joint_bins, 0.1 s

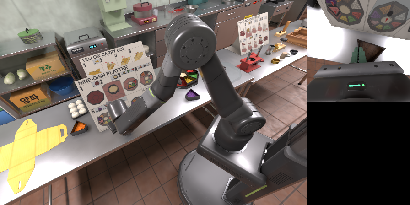R joints -45 45 91 -28 35 74, 532 309 40, 34 -4 -94, -13 -99 0, 2. Torso joints 421. Base. Camera 95 496 670, 47 -51 -72, -78 -63 -7

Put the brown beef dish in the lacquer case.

128 122 127 132 135 123 0 128 128 128 128
